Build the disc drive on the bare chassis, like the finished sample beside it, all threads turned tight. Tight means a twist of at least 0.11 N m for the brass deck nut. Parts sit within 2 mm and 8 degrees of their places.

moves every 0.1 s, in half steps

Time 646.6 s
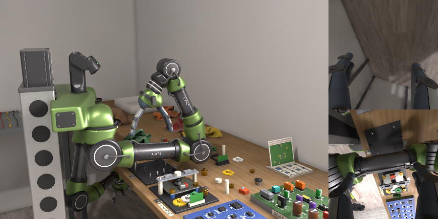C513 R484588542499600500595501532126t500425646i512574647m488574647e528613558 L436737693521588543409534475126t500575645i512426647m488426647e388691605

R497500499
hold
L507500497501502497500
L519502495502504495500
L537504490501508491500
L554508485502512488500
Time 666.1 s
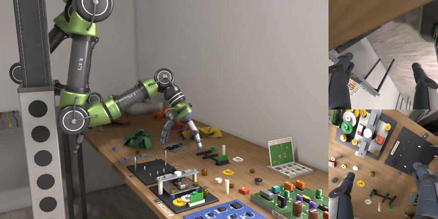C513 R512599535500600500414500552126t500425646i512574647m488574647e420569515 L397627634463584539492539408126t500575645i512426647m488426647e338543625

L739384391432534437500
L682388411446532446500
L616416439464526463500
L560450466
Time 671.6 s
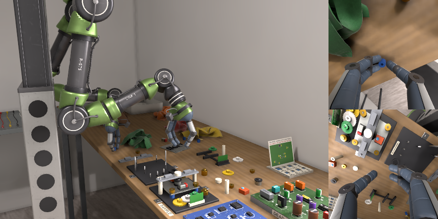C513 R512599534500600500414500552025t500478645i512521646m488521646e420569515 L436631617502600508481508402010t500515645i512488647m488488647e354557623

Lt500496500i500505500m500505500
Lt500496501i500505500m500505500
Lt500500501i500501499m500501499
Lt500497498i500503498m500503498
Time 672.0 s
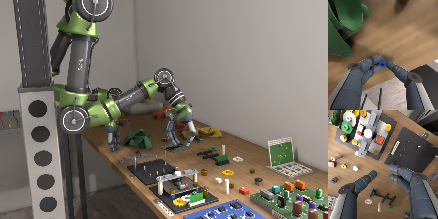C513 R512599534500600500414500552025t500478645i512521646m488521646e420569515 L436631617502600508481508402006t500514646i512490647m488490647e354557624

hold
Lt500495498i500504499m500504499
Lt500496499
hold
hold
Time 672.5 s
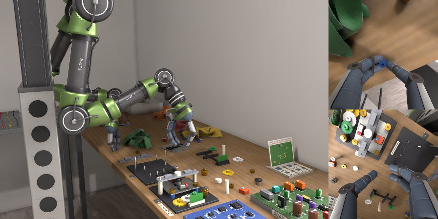C513 R512599535500600500414500552025t500478645i512521646m488521646e420569515 L436631617502600508481508402005t500513645i512491647m488491647e354557624

L499482503
L502458499
L518434484502502499500
L537422464502504499500
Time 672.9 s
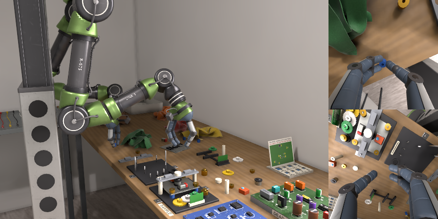C513 R512599535500600500414500552025t500478645i512521646m488521646e420569515 L437624616502600509480509402006t500513645i512491647m488491647e354556625

L563434443502508499500
L583452422500508500500
L599472407500510500500
L608482399500510500500
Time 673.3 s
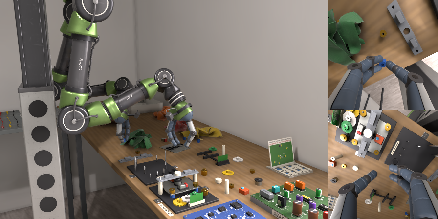C513 R512599535500600500414500552025t500478645i512521646m488521646e420569515 L451617604502600510476510404006t500513645i512491647m488491647e368563635

L613490395500512500500
L614494392499512498500
L614498392499512498500
L613502393499512498500
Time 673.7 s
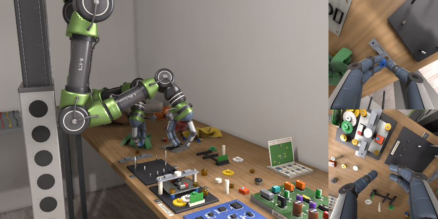C513 R512599535500600500414500552025t500478645i512521646m488521646e420569515 L471616587503599510469511405006t500513645i512491647m488491647e393571633

L607504400499510498500
L596508411499510498500
L566514438
L535520464
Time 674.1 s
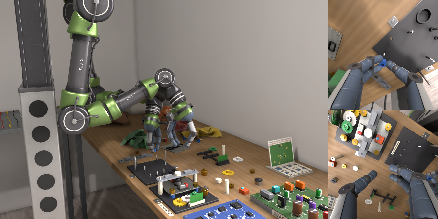C513 R512599534500600500414500552025t500478645i512521646m488521646e420569515 L486618574504599510464511407006t500513645i512491647m488491647e412571624

L512520487
hold
hold
hold
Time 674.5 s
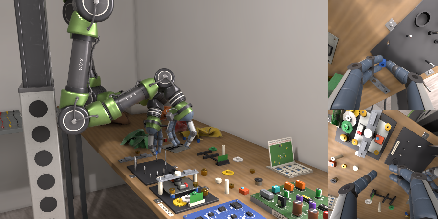C513 R512599535500600500414500552025t500478645i512521646m488521646e419569515 L487620573505599510464511407006t500513645i512491647m488491647e414571623

hold
L498500501
hold
L496500501
L494498502
hold
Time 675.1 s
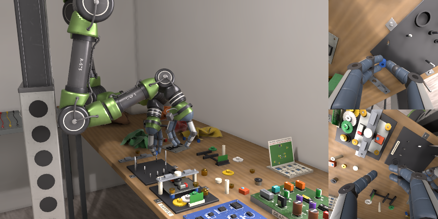C513 R512599535500600500414500552025t500478645i512521646m488521646e420569515 L487620573505599510464511407006t500513645i512491647m488491647e414571623

hold
hold
L500502504
L501504508499500503500
L501506508
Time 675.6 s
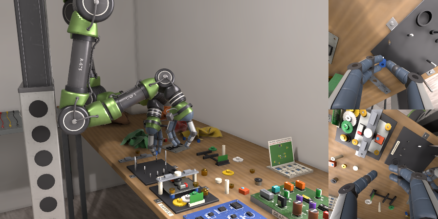C513 R512599535500600500414500552025t500478645i512521646m488521646e420569515 L487621574504599509464510407006t500513645i512491647m488491647e414571623

hold
L499506503
L498508501
L498510501
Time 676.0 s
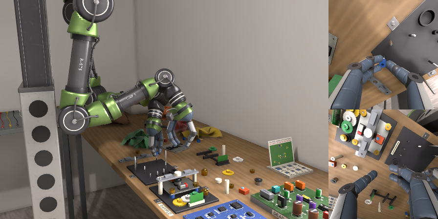C513 R512599535500600500414500552025t500478645i512521646m488521646e420569515 L487622574503600509464510407005t500513645i512491647m488491647e414571623

L498510501
hold
L498504501
hold
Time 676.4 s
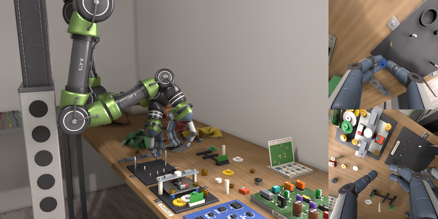C513 R512599534500600500414500552025t500478645i512521646m488521646e420569515 L487623574503600509464510407005t500513645i512491647m488491647e414571623

hold
hold
L498510501
L498520501
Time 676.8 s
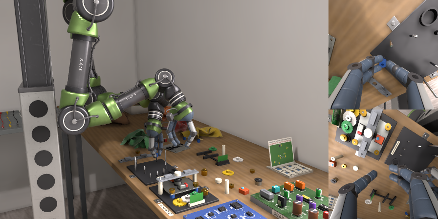C513 R512599534500600500414500552025t500478645i512521646m488521646e420569515 L487624574504600509464510407005t500513645i512491647m488491647e414571623

L498526501
L498524501
L498522501
L498520501t500497499i500502499
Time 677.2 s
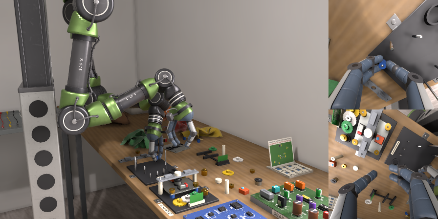C513 R512599535500600500414500552025t500478645i512521646m488521646e420569515 L487628574503600509464510407005t500513645i512491647m488491647e414571623

Lt500499500i500501500m500501500
L498506501t500501500i500499500m500499500
Lt500502500i500498500m500498500
Lt500504500i500496500m500496500
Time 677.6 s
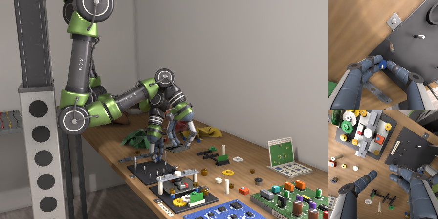C513 R512599535500600500414500552025t500478645i512521646m488521646e420569515 L487629574503600509464510407008t500514645i512489647m488490647e414571623

Lt500505500i500495500m500495500
Lt500507501i500492500m500493500
Lt500508501i500494500
Lt500508501i500497500
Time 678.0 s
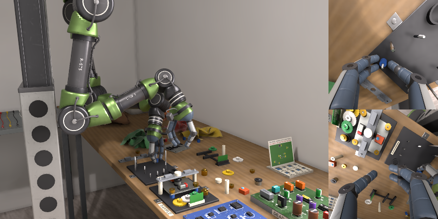C513 R512599535500600500414500552025t500478645i512521646m488521646e420569515 L487629574503600509464510407019t500519645i512482647m488483647e414571623

Lt500507501
Lt500506501
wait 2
L498474501
R500498504500498500500 L496444501
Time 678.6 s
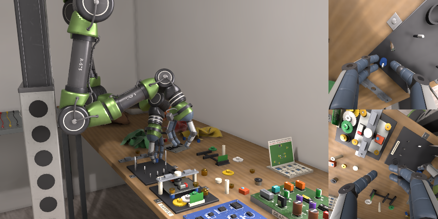C513 R512599535500600500414500552025t500478645i512521646m488521646e420569515 L487627574503600509464510407026t500525646i512482647m488482647e414571623

R506498532500490500500 L499400509499498498500t500498501
R515498565500480500500 L498370518497494497500t500494500
R526500604501468502500 L499356537496490495500
R533500633501460502500 L501356556495486493500
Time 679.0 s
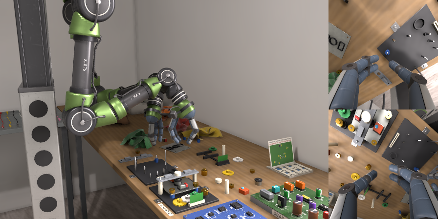C513 R515599546499600500409499541025t500478645i512521646m488521646e425570515 L487607577505600507468508406021t500520646i512482647m488482647e414571624

R538498651501456504500 L501368584493478488500
R538498657501454504500 L501384605490472487500
R539498659503454503500 L501410629492464484500
R537498659503452503500 L502434641492462486500
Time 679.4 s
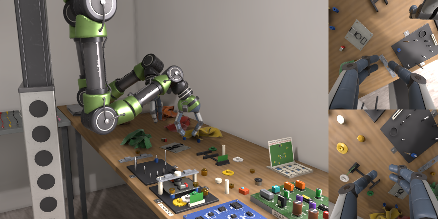C513 R522600571497600500401497516025t500478645i512521646m488521646e440571523 L488588595512599503484505401020t500520646i512482647m488482647e410571626

R539496659503452503500 L502460647495460487500
R539496659501454504500 L504478647496460489500
R540498656501454504500 L506490646498458490500
R540498656501454502500 L506496646499458492500
